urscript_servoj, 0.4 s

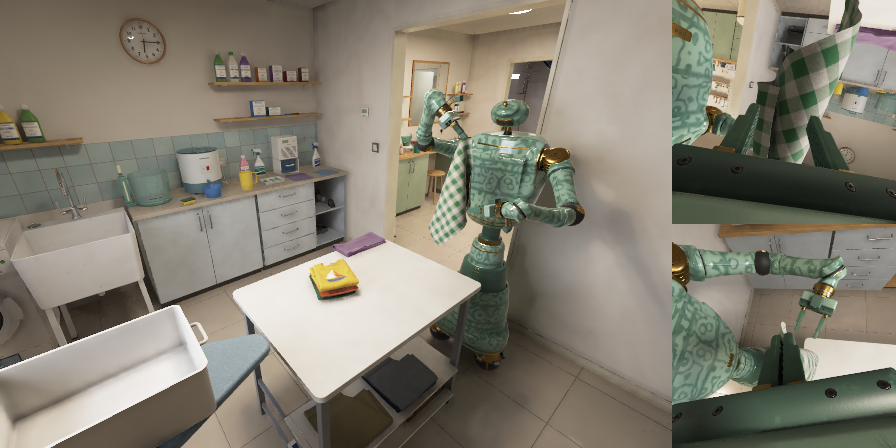R joints 101 8 -38 64 160 -138 -162, 448 0 1450, -21 67 -71, 96 29 0, 2. L joints 52 34 -38 79 158 -109 -39, 459 119 1155, -31 -90 -30, 94 -33 0, 55. Torso joints 439. Base. Camera 1722 728 1637, -57 -72 -40, -78 62 -2
servoj([1.7550, 0.1395, -0.6593, 1.1175, 2.7887, -2.4107, -2.8238]) # right
rq_move(251) # right
servoj([0.9033, 0.5930, -0.6573, 1.3864, 2.7614, -1.9080, -0.6746]) # left
rq_move(126) # left
set_torso([0.439])
set_base([0.000, 0.000, 0.0000])

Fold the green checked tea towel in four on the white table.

servoj([1.7553, 0.1389, -0.6593, 1.1166, 2.7893, -2.4111, -2.8245]) # right
rq_move(255) # right
servoj([0.8718, 0.5644, -0.6574, 1.4110, 2.7039, -1.8628, -0.6920]) # left
